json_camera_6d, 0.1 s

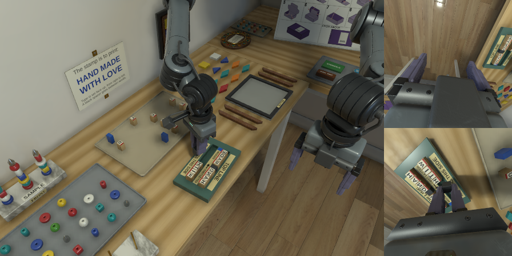R 20 56 852, 0 70 71, -53 -60 59, 19. L 269 100 615, 1 70 71, -80 -43 43, 94. Base. Camera 725, -1 -70 -71
{"right": {"position": [0.020, 0.056, 0.852], "rotation": [-0.845, 0.381, -0.374, -0.534, -0.601, 0.595], "gripper": 0.019}, "left": {"position": [0.269, 0.100, 0.615], "rotation": [-0.604, 0.569, -0.558, -0.797, -0.427, 0.428], "gripper": 0.094}, "base": [0.000, 0.000, 0.000]}

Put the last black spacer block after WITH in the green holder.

{"right": {"position": [0.031, 0.065, 0.849], "rotation": [-0.625, 0.557, -0.548, -0.781, -0.443, 0.440], "gripper": 0.011}, "left": {"position": [0.268, 0.100, 0.615], "rotation": [-0.604, 0.569, -0.557, -0.797, -0.427, 0.427], "gripper": 0.094}, "base": [0.000, 0.000, 0.000]}
